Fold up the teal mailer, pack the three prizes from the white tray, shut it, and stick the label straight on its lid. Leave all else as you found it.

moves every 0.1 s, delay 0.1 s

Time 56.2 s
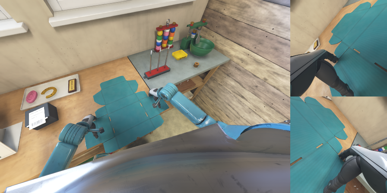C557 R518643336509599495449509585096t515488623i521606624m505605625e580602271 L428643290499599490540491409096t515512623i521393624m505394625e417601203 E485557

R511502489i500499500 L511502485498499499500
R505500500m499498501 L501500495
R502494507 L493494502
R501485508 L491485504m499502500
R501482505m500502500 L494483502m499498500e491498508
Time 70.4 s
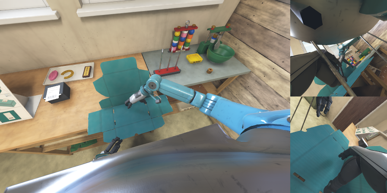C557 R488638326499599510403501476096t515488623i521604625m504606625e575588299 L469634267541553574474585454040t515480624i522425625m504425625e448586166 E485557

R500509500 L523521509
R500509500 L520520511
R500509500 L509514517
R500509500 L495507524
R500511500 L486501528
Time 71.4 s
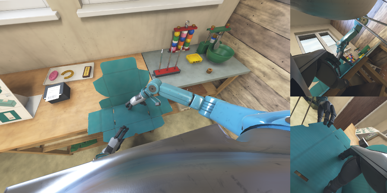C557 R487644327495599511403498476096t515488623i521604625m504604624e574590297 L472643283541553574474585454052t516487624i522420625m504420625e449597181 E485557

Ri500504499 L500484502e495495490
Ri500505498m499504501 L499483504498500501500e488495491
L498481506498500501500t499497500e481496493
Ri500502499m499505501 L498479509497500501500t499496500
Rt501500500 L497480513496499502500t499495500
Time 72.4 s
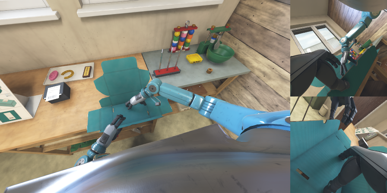C557 R487644327495599511403498476096t516488623i521604625m502605626e574590297 L469627293532565568473576440057t515492625i522420625m504420625e432595179 E485557

Rm502506501 L493497528491495504500t499487499
Rt500499499i500502499m503506500 L490504526490495504500t499488499
Ri500499500 L488513527489495505500t499489499
Rm504505499 L489517527488496506500
L491517522492497504500t497494500
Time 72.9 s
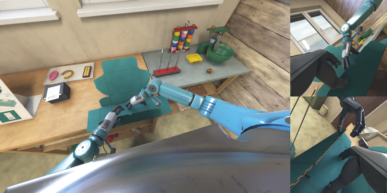C557 R487644327495599511403498476096t515489623i521606624m502608626e574590297 L465629306522578558475562426048t517483624i522420625m504420625e401593205 E485557

Rm504502500 L493513514t496496500
Rt500501500 L496508507499500501500t495498500
Rt500502501m504500501 L497507506t495500500
R502511499t501504501m504498501 Lt494502500
Rt502505501 Lt494503500
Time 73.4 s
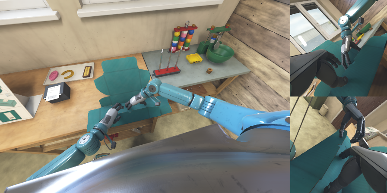C557 R487644327496599511403498476096t515488622i521606624m504611625e574590297 L464632309519582554475557422045t517480624i522420625m504420625e398592214 E485557

Rm503496501 Lt493504501
Rm502495501 Lt493506501
Rm502493502 Lt493507501
Ri501499500m502492502 L499501497504501500500t493512500i499496500m500496500
Rm502491502 L503492482508503498500t492519499i499491500m500491500
Ri501498500m501490502 L505488473511504497500t493527498i500486500m500486500
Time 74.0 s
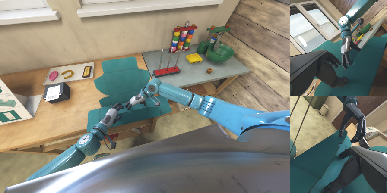C557 R487644327496599511403499476096t516489622i521606624m505612624e573590297 L464631309520581555474558423049t516483624i521419625m504419625e398592213 E485557

Rt500504501i500497501m501490503 L505490475510504497500t497528495i500483500m500483500e524503452
Ri500496502m501489503 L505494480509504497500t500527492i500486500m500482500
Ri500494502m501488503 L506495482508504497500t503514496
Ri500493502 L502498479505504499500t505499502i500495499
Rt500505501i499493502m501488503 L491500472502508504500t505492504i500497499
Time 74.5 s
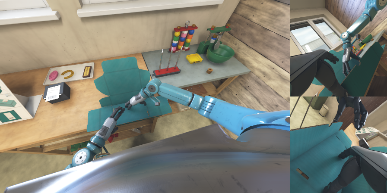C557 R487644327496599511403498475096t516488622i521603625m505610625e574590297 L468625297529569566474572436096t510521618i521397625m504395625e415595188 E485557

Ri499493502m501488502 L483498468500513509500t503492504e494481474
Ri500492502m501487502 L476498472497516513500e447473493
L473498479493517516500e420465512
L471498483492517518500e422459521
Ri500493502 L471498484492517519500e443460518
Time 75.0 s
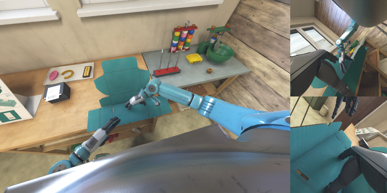C557 R486644327495599511403498475096t515489622i521600626m504606625e573590297 L459624282530577557448563443096t515513623i521394624m504394625e406584178 E485557

L472499483491517519500
Rm500490502 L472499483491517519500
Ri500494501 L472499483491517519500
L473501483491517518500
Ri501496501 L476512486492515516500
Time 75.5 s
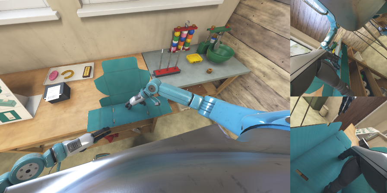C557 R486644327495599510403498475096t515489622i520599626m504606625e573590297 L443624272515592537415531457096t515513623i521394624m504394625e382564187 E485557

Ri501496501m501491502 L481523492494512512500
L488535498496507507500
L495539503
Ri501496500 L499527504
Rm500491501 L501510502
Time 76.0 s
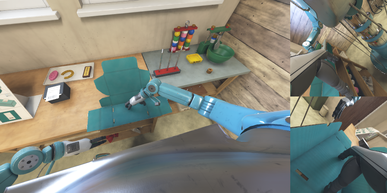C557 R486644327495599510403498475096t515489623i521600626m504606626e573590297 L434637268504596526405511471096t515513623i521394624m504394625e381565192 E485557

hold
Ri500495501
Rt501503500 L500500501
Ri501494502
Ri501492502
Ri501491502m500492502 L499500502
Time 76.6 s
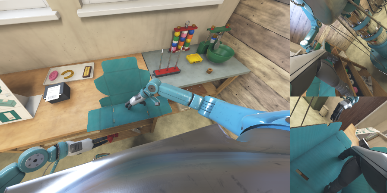C557 R486644327495599510403498475096t515490622i521600625m504605625e573590297 L434639268504596526405511471096t515513623i521394624m504394625e382567192 E485557

hold
Ri501490502m500493502 L499501502
Rt501502501
Rm500494501
Rm500495501
hold
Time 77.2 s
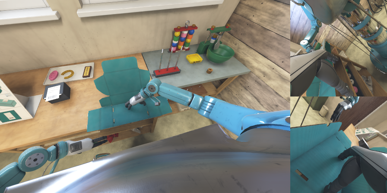C557 R486644327495599510403498475096t515490622i521599626m504604626e573590297 L434640269503596526405511471096t515513623i521394624m504394625e382567193 E485557

Rm500496501
Rm500497501
Rt502502500
Ri500491502m500497501
Rt502503501m500498501
Rt502503501m500498500
hold
Rm501499500
hold
Rt502502500i501491501m501499500 L499500503
Rm501500500 L489501523499502500500
Ri500491501 L477503549498504500500
